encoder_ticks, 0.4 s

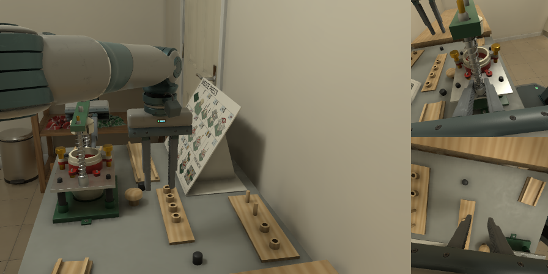R joints 105 39 -105 97 -79 83 -35, 630 -225 952, 0 0 -100, -100 -1 0, 41. L joints 89 61 -106 127 120 -29 129, 461 94 916, -1 -83 -56, -100 1 -1, 24. Torso joints 644. Base. Camera 536 -932 1326, 25 90 -35, 97 -25 4
3248,2494,852,3153,1153,2995,1653,41,3055,2740,844,3495,3411,1716,3517,24,644,0,0,2048

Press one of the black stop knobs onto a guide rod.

3164,2509,815,2993,1113,2931,1478,41,3056,2739,840,3496,3403,1718,3522,14,644,0,0,2048
